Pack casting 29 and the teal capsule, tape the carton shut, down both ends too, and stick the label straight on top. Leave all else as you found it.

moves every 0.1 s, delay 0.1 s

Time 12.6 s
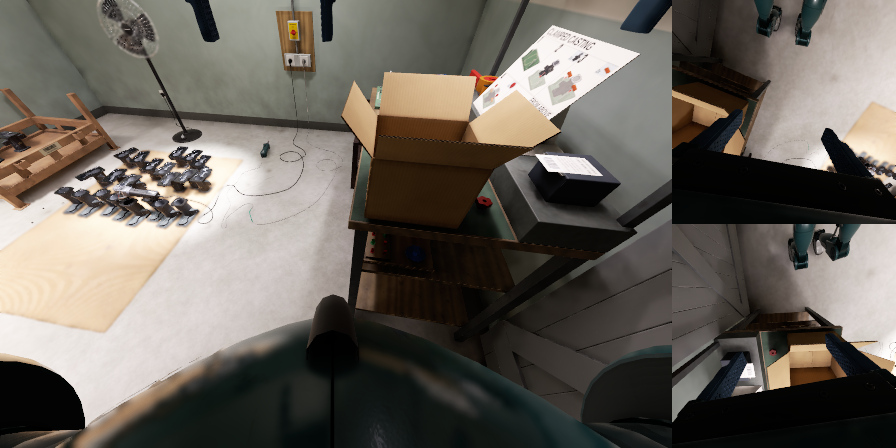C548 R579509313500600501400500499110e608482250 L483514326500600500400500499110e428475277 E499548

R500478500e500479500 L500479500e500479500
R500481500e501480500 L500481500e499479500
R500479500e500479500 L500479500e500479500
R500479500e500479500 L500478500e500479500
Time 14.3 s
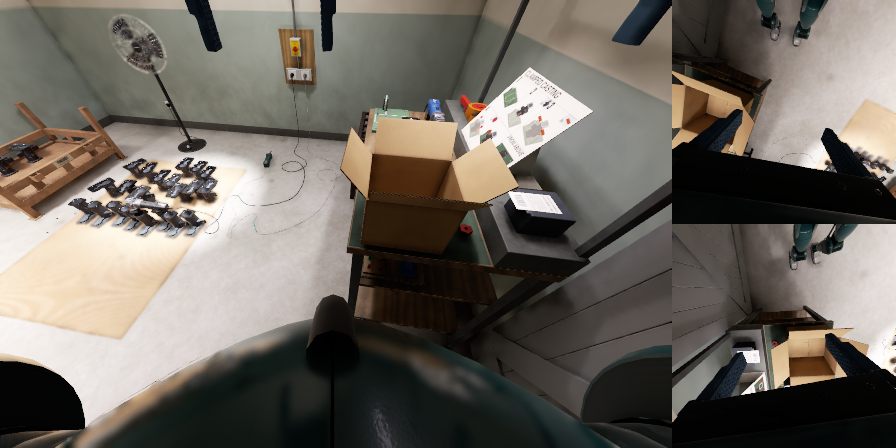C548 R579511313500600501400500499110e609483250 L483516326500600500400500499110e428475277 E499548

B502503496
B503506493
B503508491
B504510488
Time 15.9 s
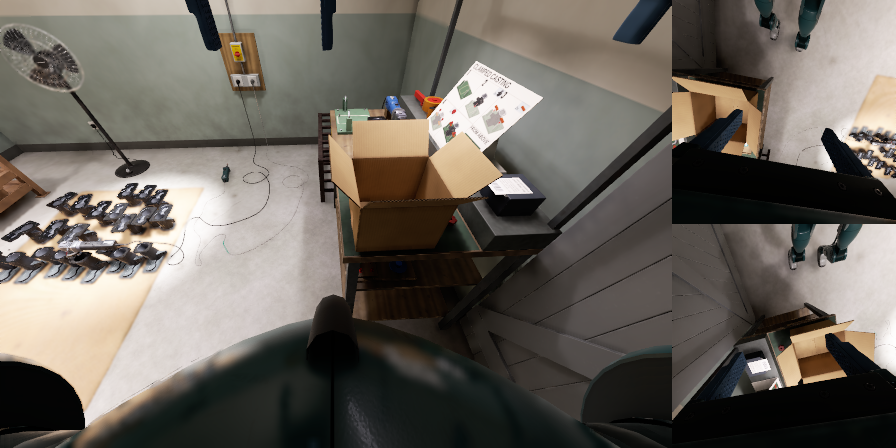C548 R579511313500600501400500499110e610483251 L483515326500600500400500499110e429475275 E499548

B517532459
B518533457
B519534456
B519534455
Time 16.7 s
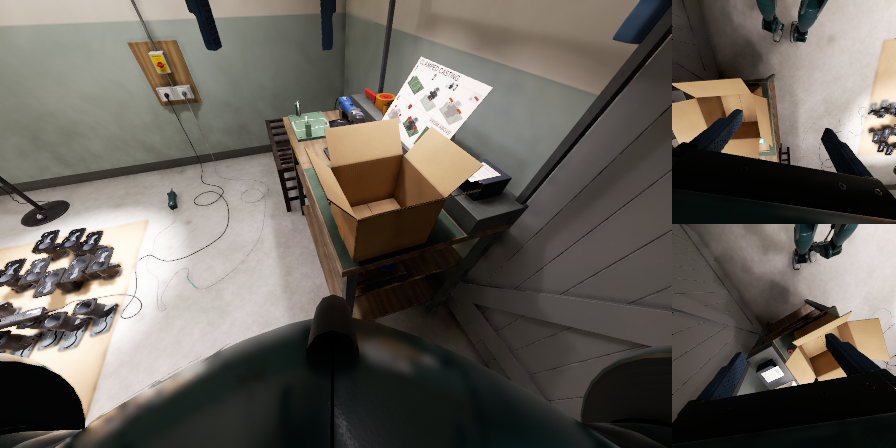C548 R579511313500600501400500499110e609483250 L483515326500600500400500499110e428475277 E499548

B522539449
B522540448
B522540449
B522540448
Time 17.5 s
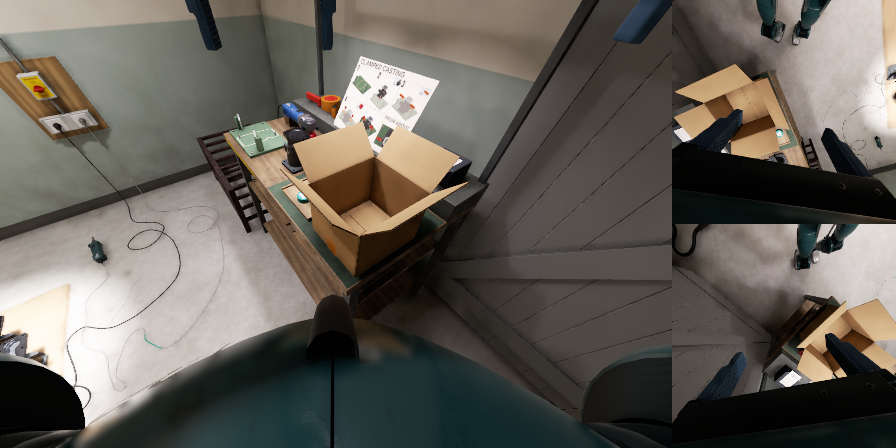C548 R579511313500600501400500499110e608483250 L483515326500600500400500499110e428475277 E499548

B523541447
B523541447
B522540448
B521539448
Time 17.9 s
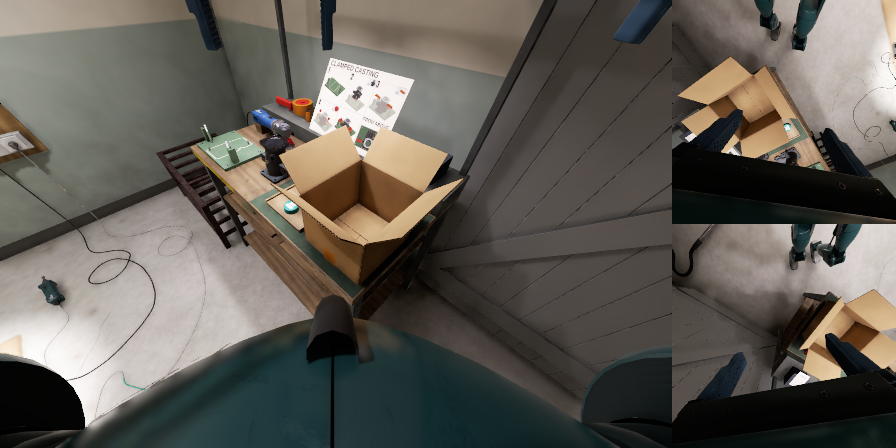C548 R579511313500600501400500499110e609483250 L483515326500600500400500499110e428475277 E499548

B521538450
B521538451
B520538452
B519537453
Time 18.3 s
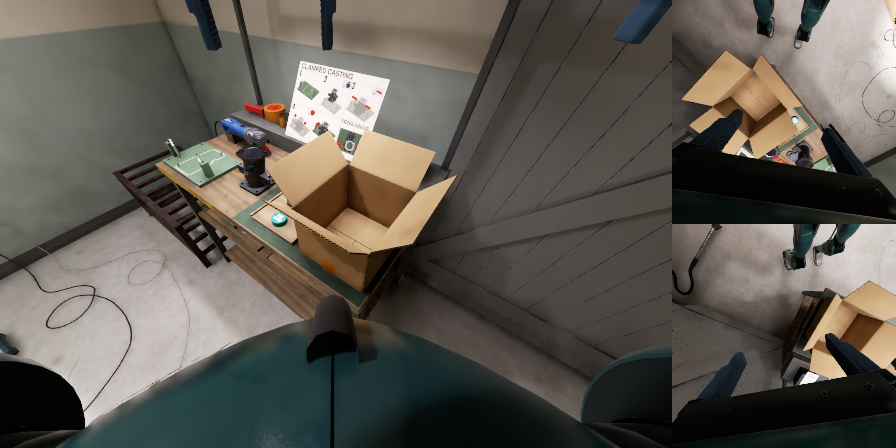C548 R579511313500600501400500499110e610483251 L483515326500600500400500499110e429475275 E499548

B519536453
B519535454
B519534456
B518532458
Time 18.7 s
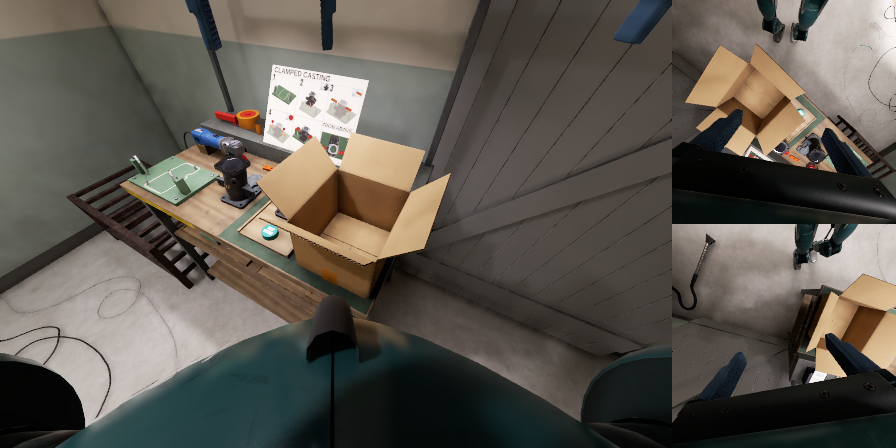C548 R579511313500600501400500499110e610483251 L483515326500600500400500499110e429475275 E499548

B517531460
B516530461
B515528463
B514527465
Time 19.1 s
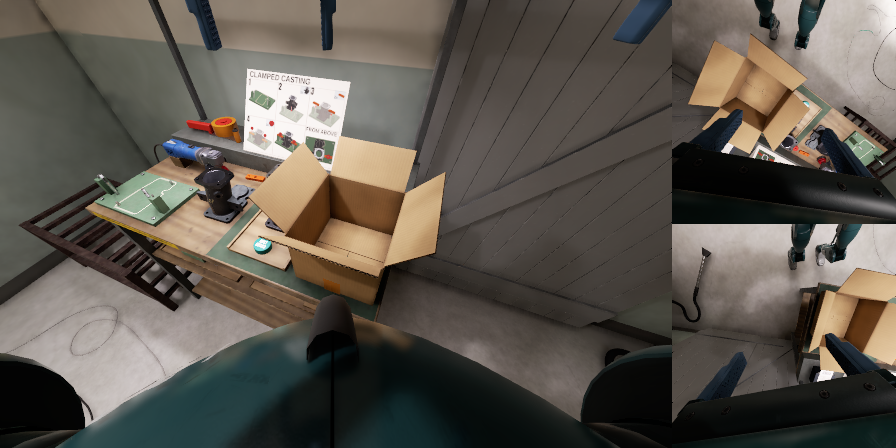C548 R579511313500600501400500499110e609483250 L483515326500600500400500499110e428475277 E499548

B513526467
B512524469
B512522472
B511520474
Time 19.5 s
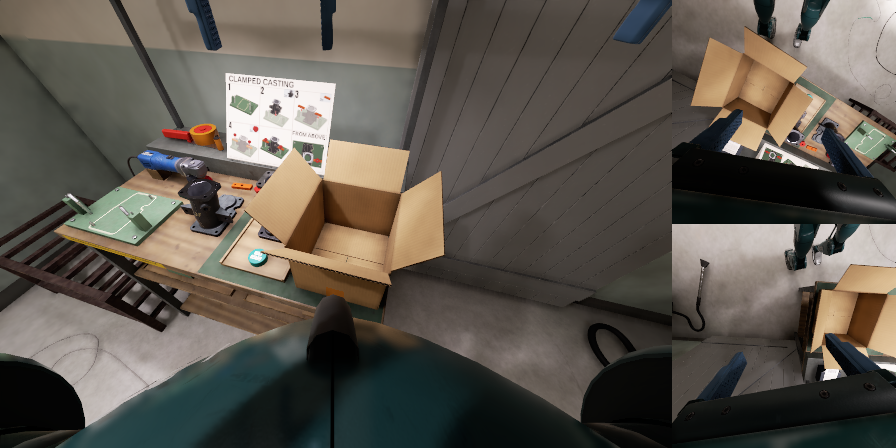C548 R579511313500600501400500499110e609483250 L483515326500600500400500499110e428475277 E499548

B510519476
B508517478
B507515480
B506513484
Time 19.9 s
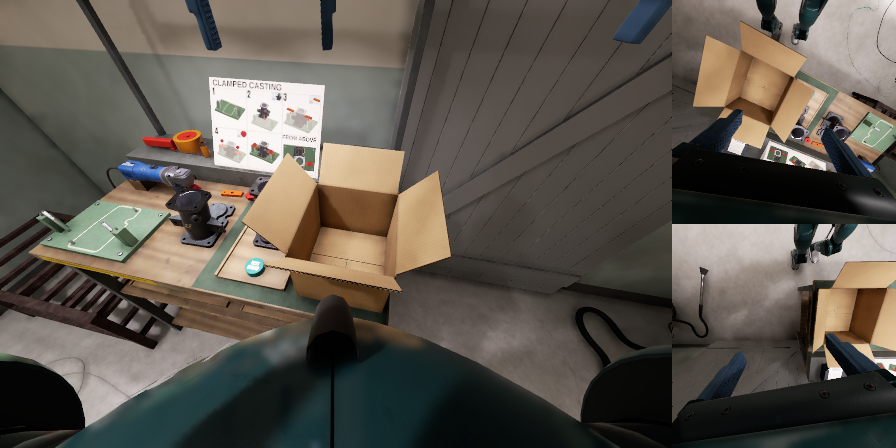C548 R579511313500600501400500499110e609483250 L483515326500600500400500499110e428475277 E499548

B506511486
B505509488
B504507491
B502505494
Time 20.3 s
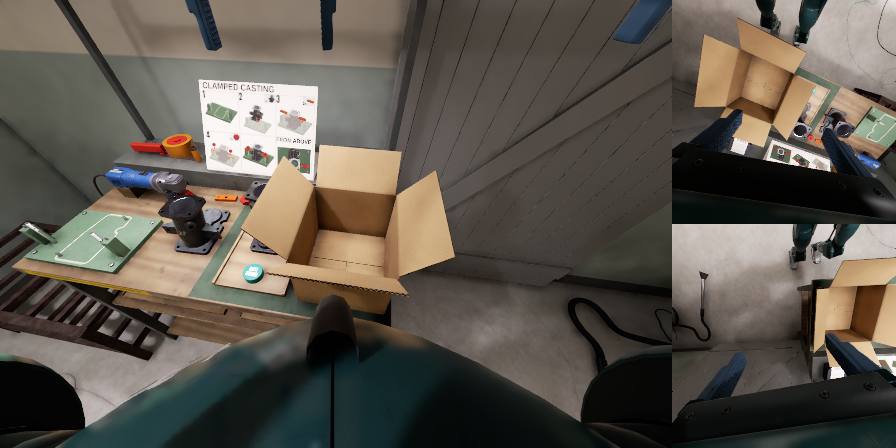C548 R579511313500600501400500499110e609483250 L483515326500600500400500499110e428475277 E499548

B501503496
hold
hold
hold
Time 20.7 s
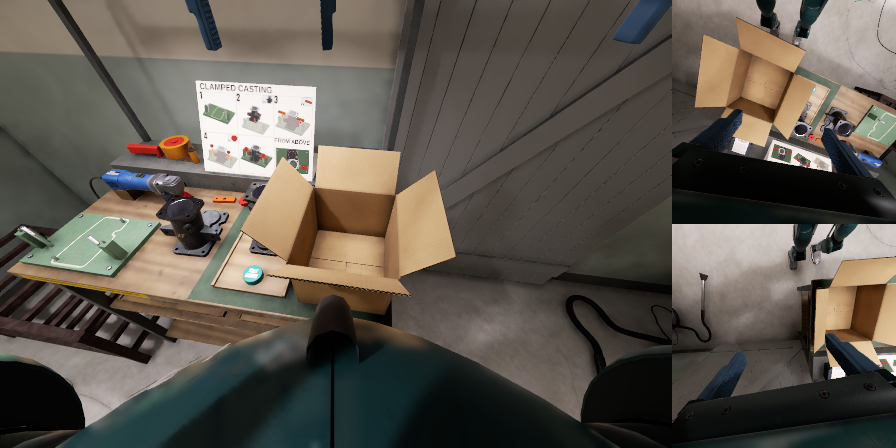C548 R579511313500600501400500499110e609483250 L483515326500600500400500499110e428475277 E499548

R501500500
R503500499500501500500
R508501497501504500500
R514502496501506501500
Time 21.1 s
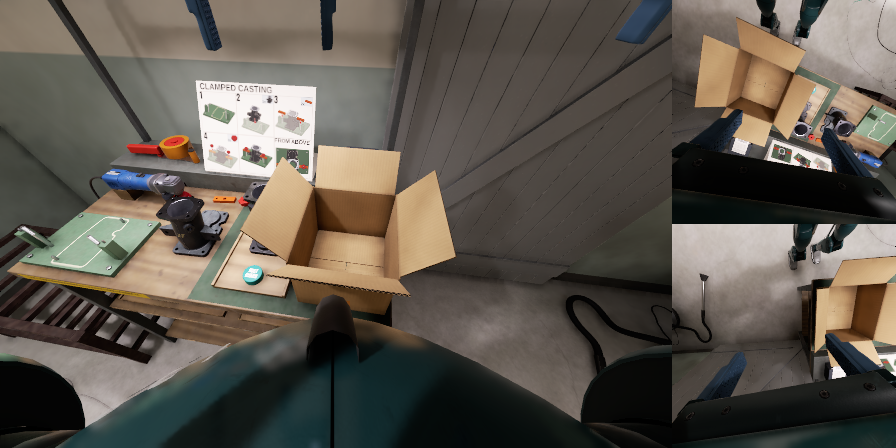C548 R580511313500600501400500502110e610484249 L483515326500600500400500499110e428475277 E499548

R519503494501508502500e509506488
R523505492501509502500e510507485
R526507491501511502500e512510483
R529510489501513502500e514514482
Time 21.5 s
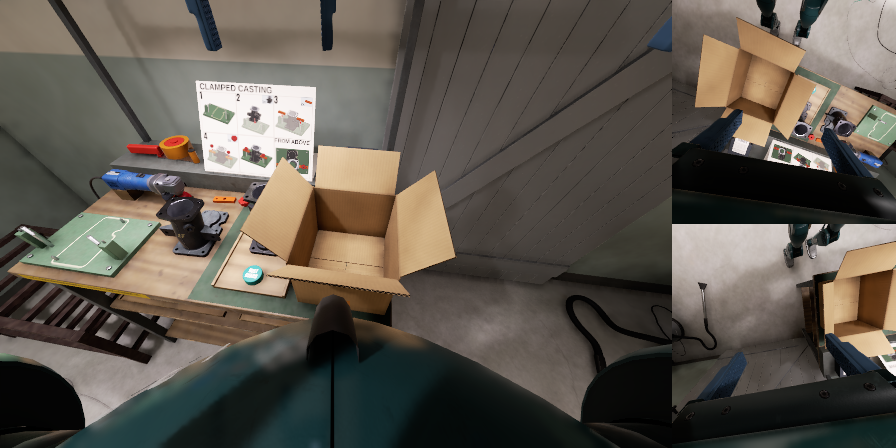C548 R590513310497600503401497515110e614487243 L483515326500600500400500499110e428475277 E499548

R531513488501514503500e516518480
R531517487501514504500e517521480
R531521487500514505500e518525481
R528526487499514506500e518529483
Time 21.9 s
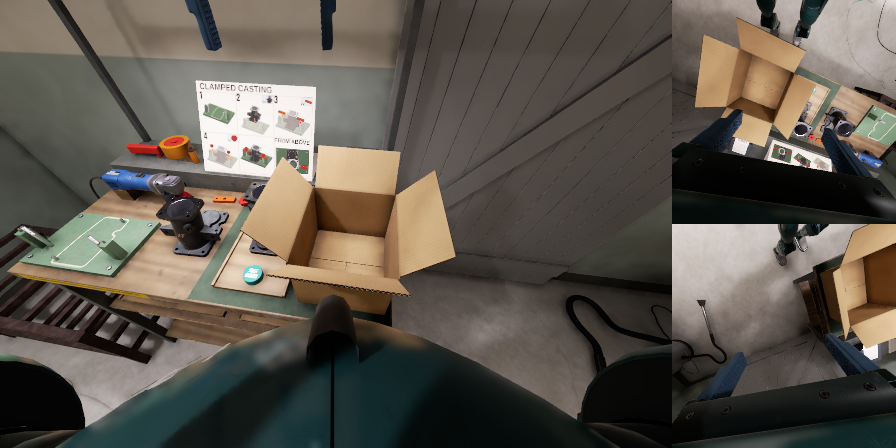C548 R603520305492600505407490535110e621496235 L483515326500600500400500499110e428475277 E499548

R524531488499514507500e518532485
R519535491498513507500e517535488
R514538494497511507500e516537494
R507540497496509507500e515540499
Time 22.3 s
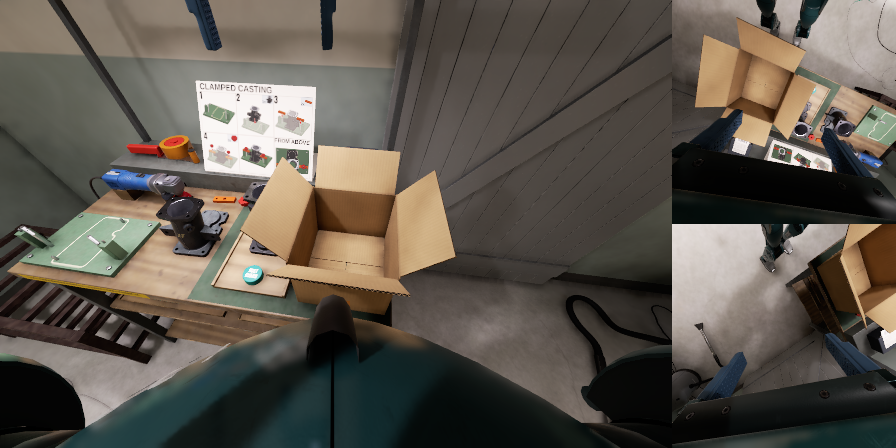C548 R611533301483598506416483551110e627507230 L483515326500600500400500499110e428475277 E499548

R498541501496507507500e513540504
R491541505496505507500e510538510
R485537509496502505500e508537515
R480532512497500503500e506533519
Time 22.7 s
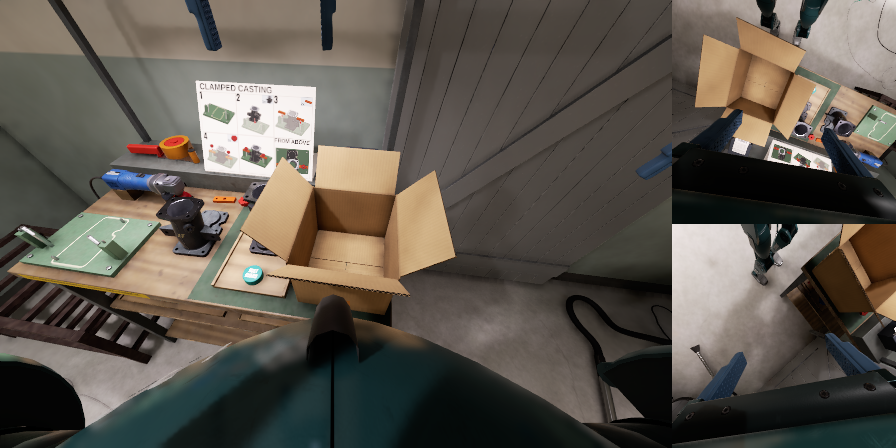C548 R609552303473596502423477560110e633528233 L483515326500600500400500499110e428475277 E499548

R477527515e504528522
R476521516500498500500
R475515516501497499500e499519525
R474511517501496498500e498513526 Le499499500
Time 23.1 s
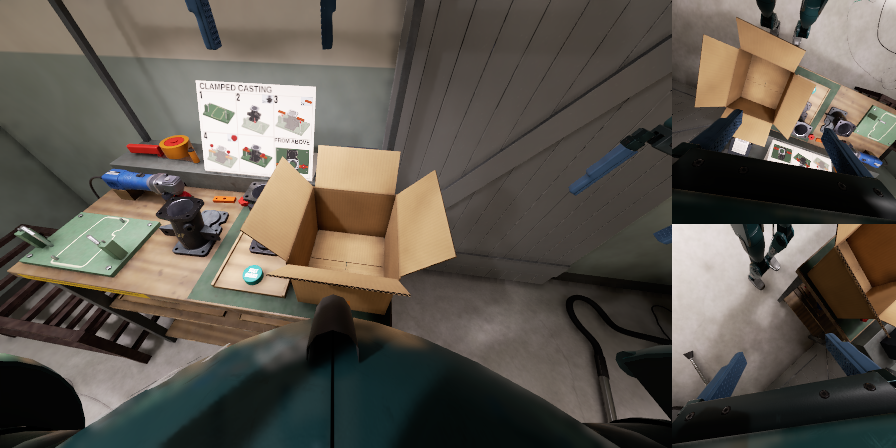C548 R599561309472596500422477558110e634539243 L483515326500600500400500499110e428475277 E499548

R473508517502496496500e497508527
R471505518503495495500e495503530 Le500501500
R471503517503495494500e493499529
R475501514503496493500e494496527
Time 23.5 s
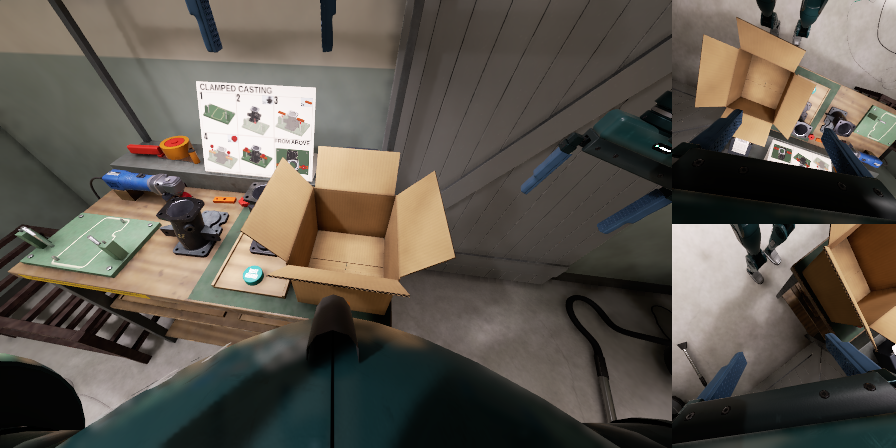C548 R587564316479598501417481552110e632540255 L483516326500600500400500499110e428475277 E499548

R477499512504496492500e493492524 Le499499500
R479497511504496492500e492490521
R481496511505496492500e492489520
R484495509505497492500e492486517
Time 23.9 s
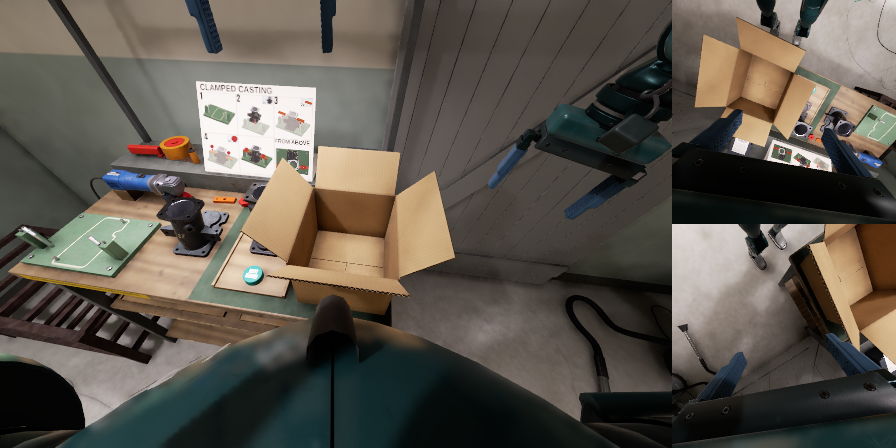C548 R578563321491599506412489546110e629537265 L483516326500600500400500499110e428475277 E499548

R487495508504497492500e493487515
R490495506504498493500e494487511
R491496505504498494500e494487509
R493496504504499494500e494488508
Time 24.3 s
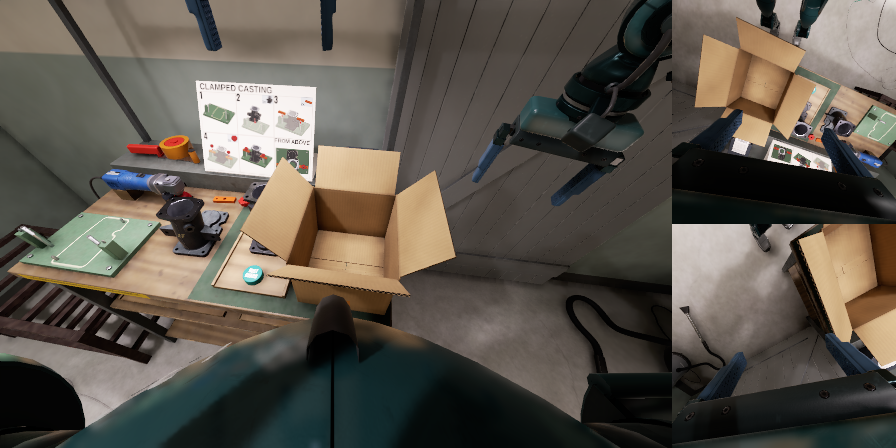C548 R573561324501599512410496543110e626531271 L483515326500600500400500499110e428475277 E499548

R495496504503499495500e495491507
R496497503502499497500e496493505
R497498502501499498500
hold
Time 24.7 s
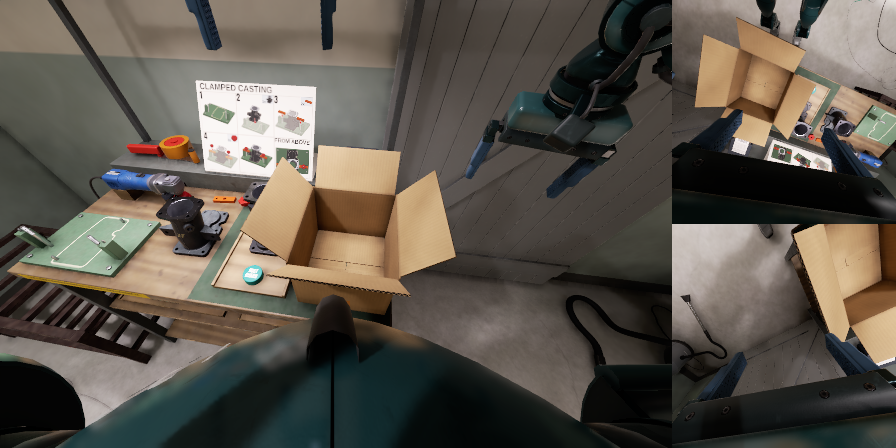C548 R571559325507599515409500542110e624527273 L483515326500600500400500499110e428475277 E499548

hold
L498502500501500500470
L487512501503501500500
L473524502507501500500
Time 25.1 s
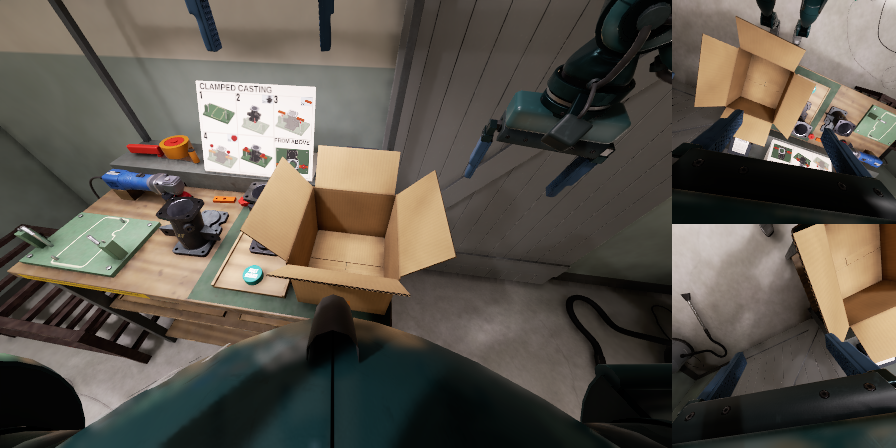C548 R571559325507599515409500542110e624527273 L481517326500600502400500500100e425475276 E499548

L462534503510502500500e451512491
L457539503511502499500e444522494
L456540503511502499500e444528493
L455540504512502500500
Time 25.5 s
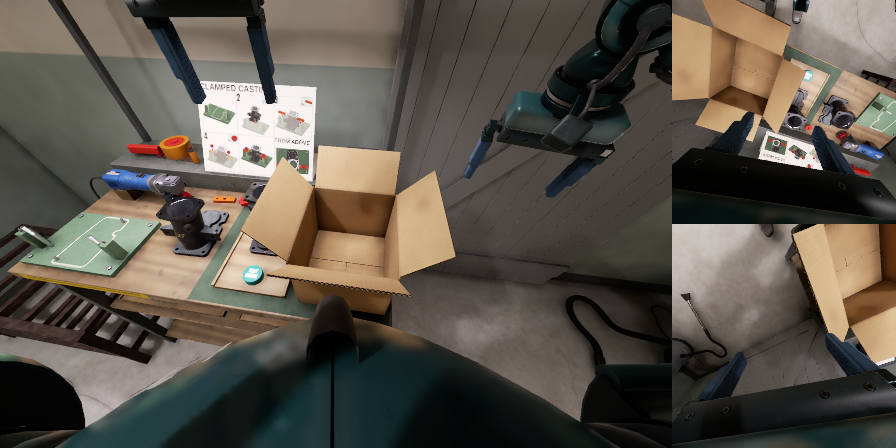C548 R571559325507599515409500542110e624527273 L464533328501599517400501502080e403484273 E499548

L457539503512502500500e451534486
L457541502511502500500e453540485
L460544502510502500500
L464547502509502500500e463545485
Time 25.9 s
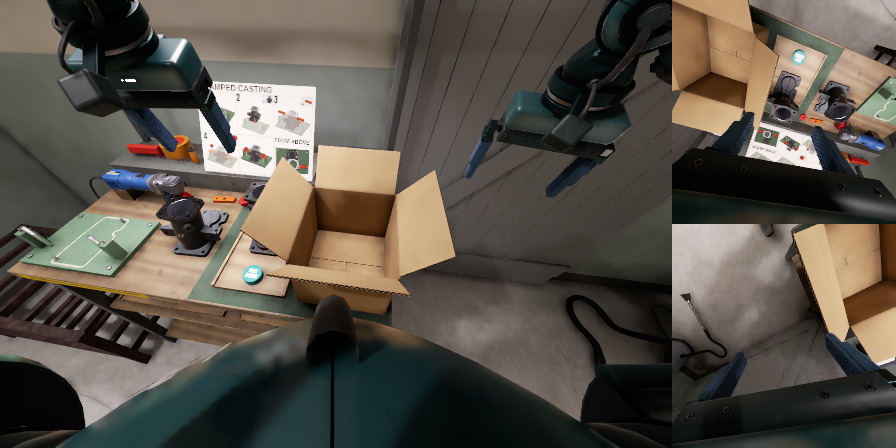C548 R571559325507599515409500542110e624527273 L446550329502594533400501505080e383499266 E499548

L473551500508502500500e470545489
L479555498506501500500e476545492
L488558497504500501500e484539498
L495558497502500501500e490533503
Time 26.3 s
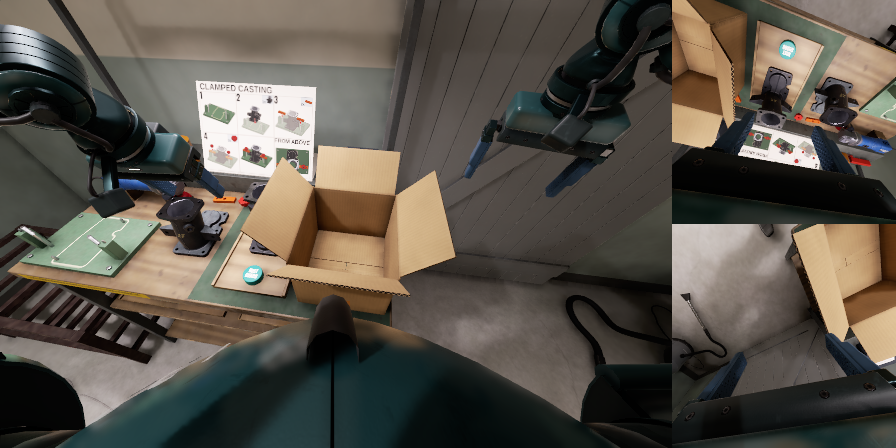C548 R571559325507599516409500542110e624527273 L437574329503591541400500507080e373518263 E499548

L501558496501500500500e496528508
L503559494e498526510
L506558491e501525513
L508557490e504526516
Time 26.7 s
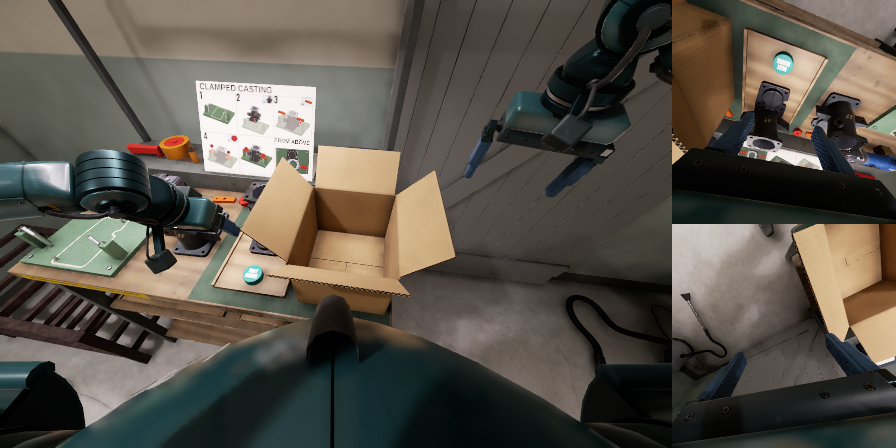C548 R571559325507599516409500542110e624528273 L437596327503591542400500507080e372527266 E499548

L509550490
L509542490
L508535490
L506526492
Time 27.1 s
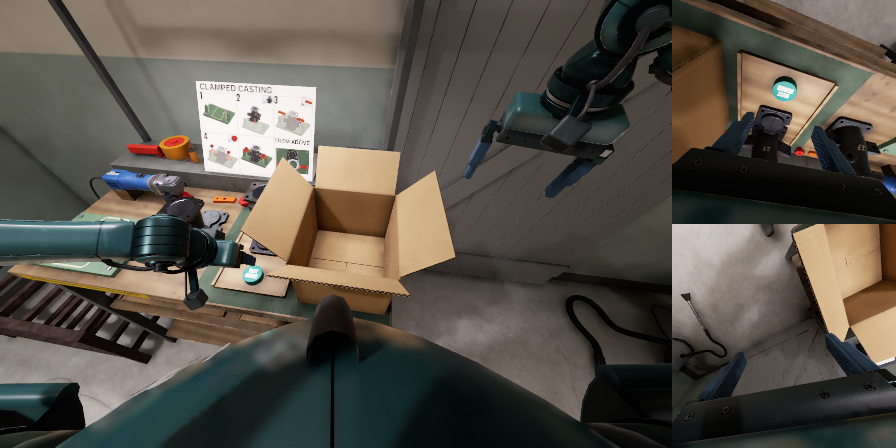C548 R571560325507599515409500542110e624527273 L441617322503591542400500507080e374536273 E499548

L504514496
L501504499
L500500500
hold
hold
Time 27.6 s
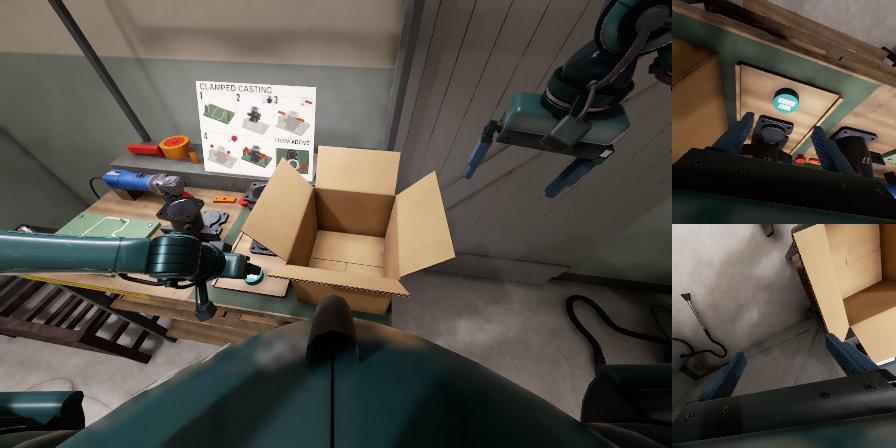C548 R571560325507599515409500542110e624528273 L442622321503591542400500507080e376540276 E499548

L499514505
L498529511
L498536514
L499535514
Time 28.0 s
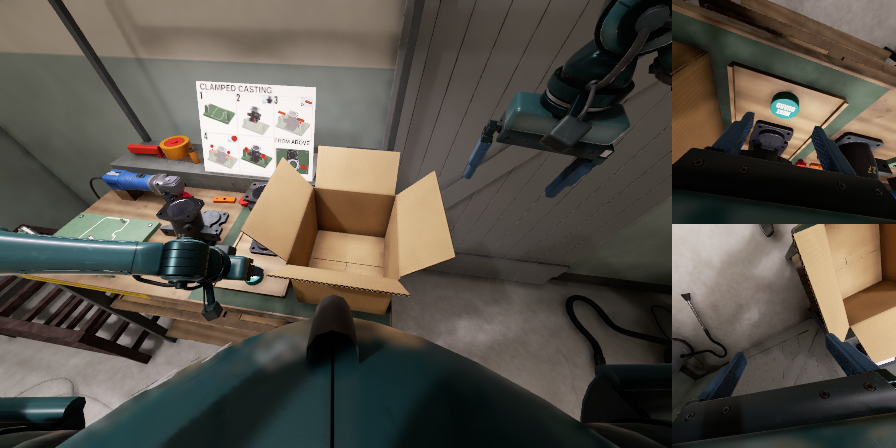C548 R571560325507599515409500542110e624528273 L442630324503591542400500507080e377542278 E499548

L500529511
L500523509
L500517508
L500514506
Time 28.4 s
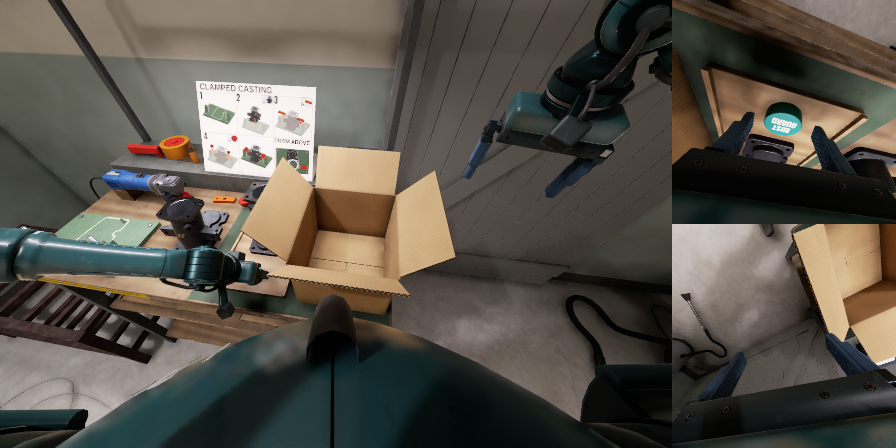C548 R571560325507599515409500542110e624527273 L442643329503591542400500507080e382550284 E499548

L501507504
L500502501
L500500500
hold
L500500500500500500469
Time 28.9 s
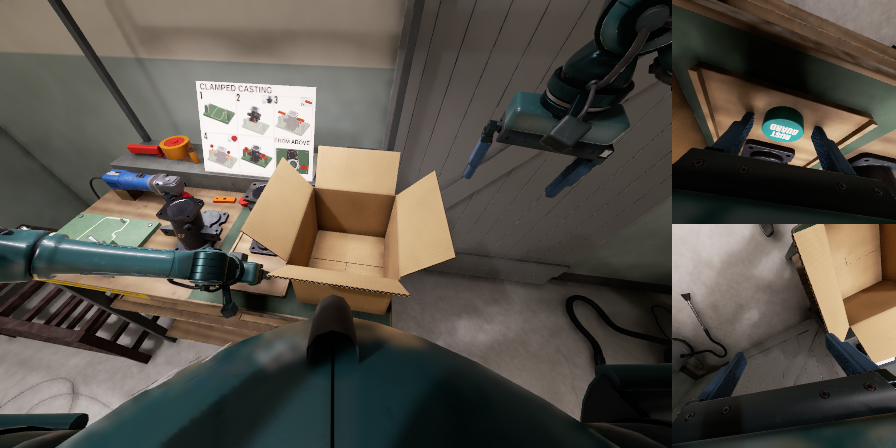C548 R571560325507599515409500542110e624527273 L442645330503591542400500507080e383551284 E499548

hold
hold
hold
hold
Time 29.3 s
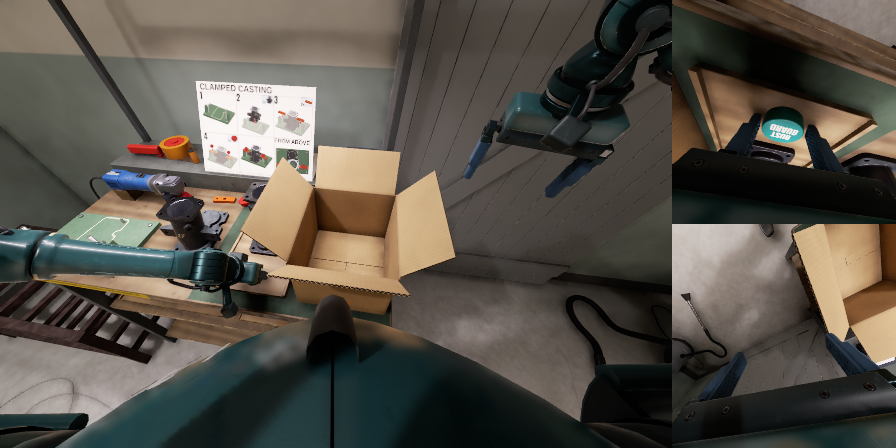C548 R571560325507599515409500542110e624527273 L442645330503591542400500507054e383551284 E499548

hold
hold
L500500500500500500495
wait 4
L497492500e495501493
L494483499e489498486
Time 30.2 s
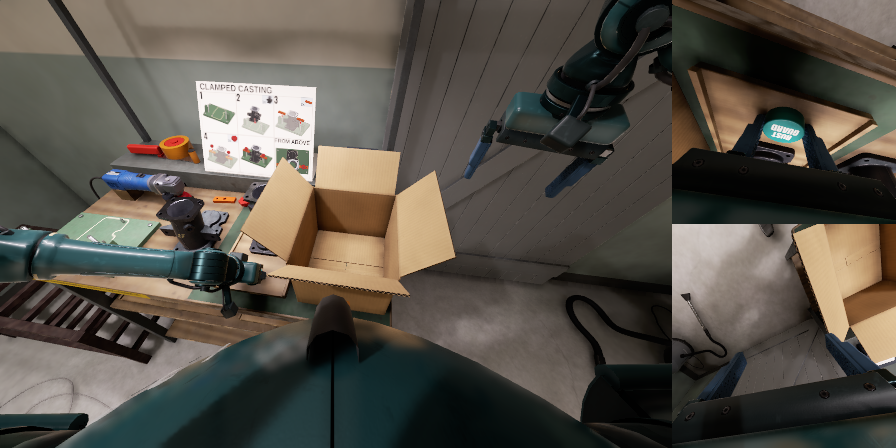C548 R571560325507599515409500542110e624527273 L442643330503591542400500507052e382551283 E499548

L490470498500499500500
L488458499500498500500
L487447500500495500500
L488443500499491500500
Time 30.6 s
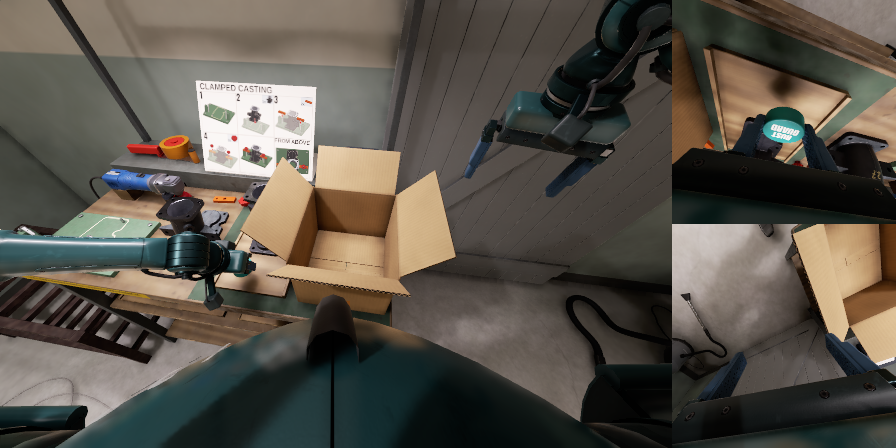C548 R571559325507599515409500542110e624527273 L438630329503591542400501505052e377546277 E499548

L491440501499487500500
L494438502499483500500e498476495
L497438503498480500500
L499439504498478500500
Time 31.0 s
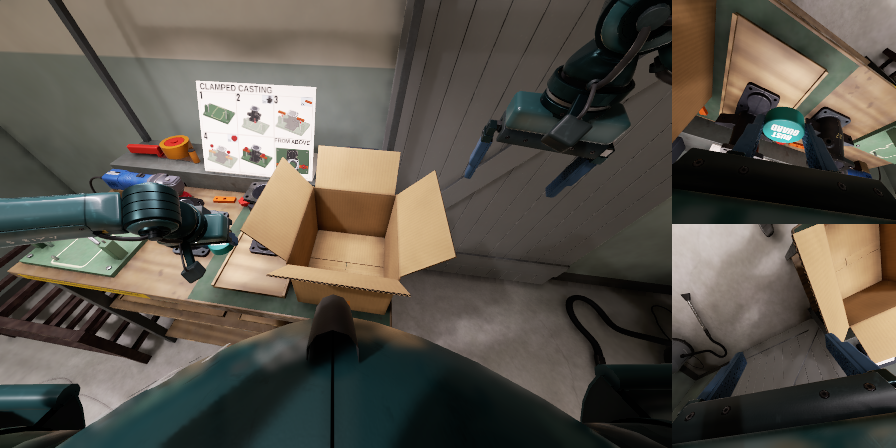C548 R571559325507599515409500542110e624527273 L434604330494591541401501485052e373536271 E499548

L501439505498477500500
L503438505498476500500
L513442505498473500500e524463525
L525451505499470500500e534460532
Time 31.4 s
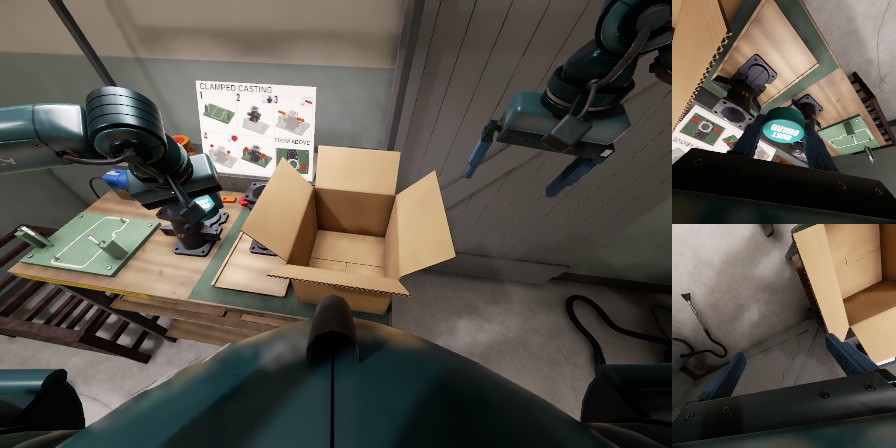C548 R571559325507599515409500542110e624527273 L435578331482592534412500453052e377526276 E499548

L540466505500468501500e548464541
L552484505500469501500e558474545
L558494505501469501500e566481543
L560499503501470501500e570481534
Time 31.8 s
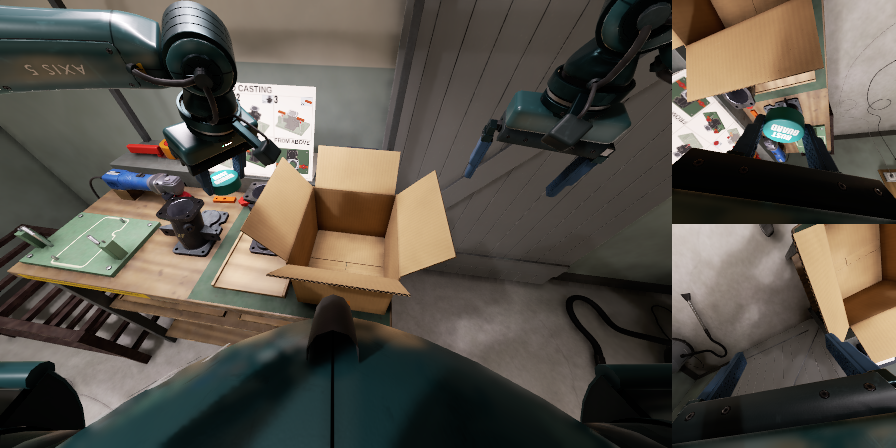C548 R571559325507599516409500542110e624527273 L456565333466592520447499415052e404510296 E499548

L561500502501470501500e573478523
L561501503502471501500e573487518
L557512503502472501500e566503516
R500500500 L550526502501475500500
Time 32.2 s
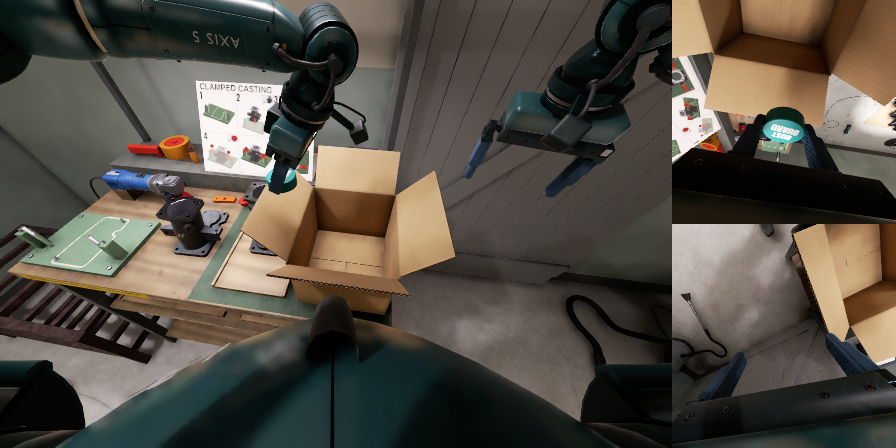C548 R571559325507599515409500542110e624527273 L481567334458591505488499401052e434505305 E499548

L533542501501483500500
L516556499500491500500
L504563499
L498563499
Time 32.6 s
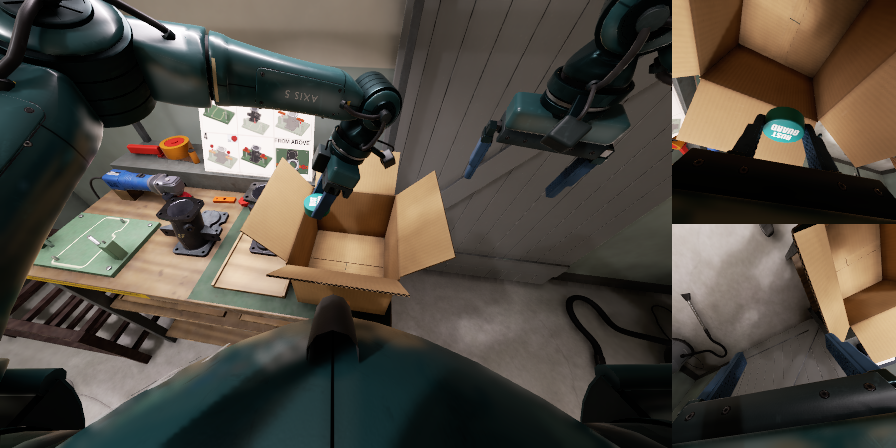C548 R571560325507599515409500542110e624527273 L491589334457590497505499400052e446518310 E499548

L496563498
L496563498
L496561499
L496561498
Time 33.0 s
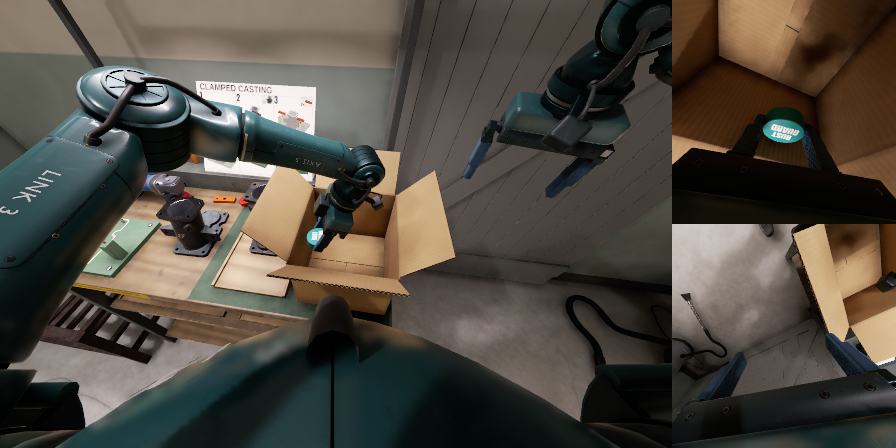C548 R571560325507599515409500542110e624528273 L489615333457590497505499400052e448533313 E499548

L495557498
L495551498
L495541499
L496533499
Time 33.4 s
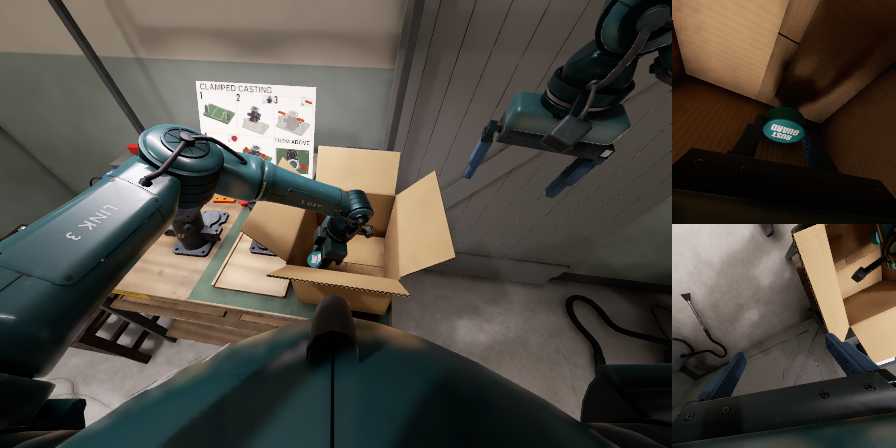C548 R571560325507599515409500542110e624527273 L487635333458591497505499400052e450544313 E499548

L497524500
L498518500
L499510500
hold
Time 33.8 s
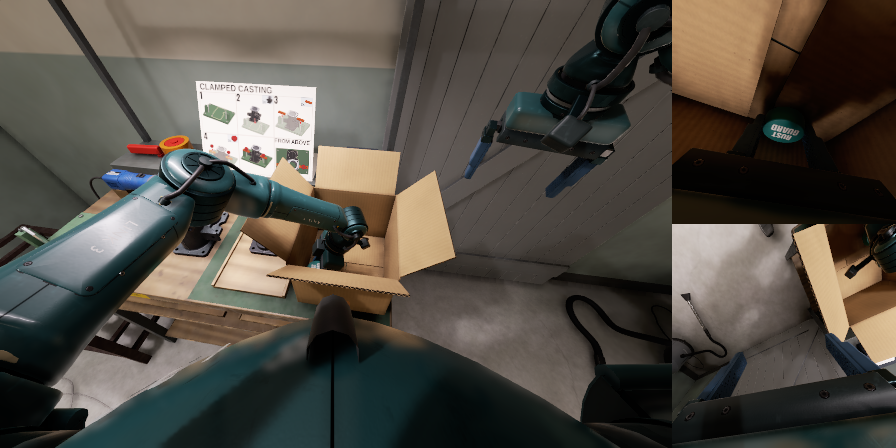C548 R571560325507599515409500542110e624527273 L486645333458591498505500400052e451552312 E499548

hold
hold
R500500500500500499460 L500499500500500500520
R500500500500500499460
R500500500500500500460
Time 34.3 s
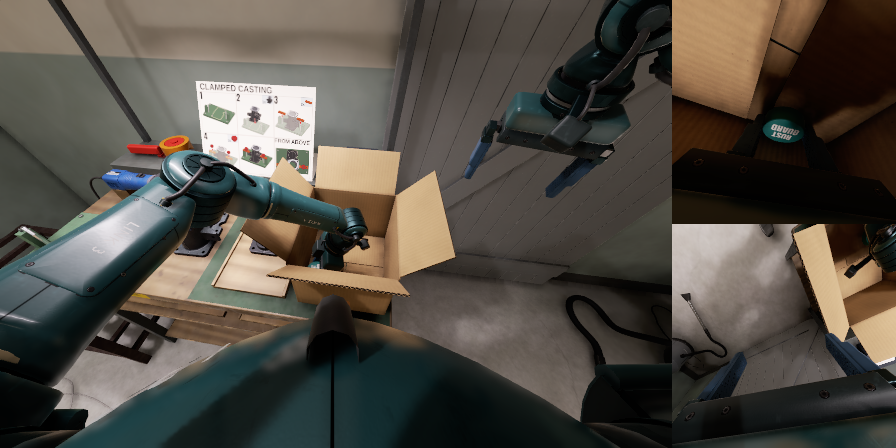C548 R571560325508599515409500542102e624527273 L486645333458591498505500400061e451552312 E499548

R500500500500500500460
R500500500500500500460
R500500500500500500465
hold
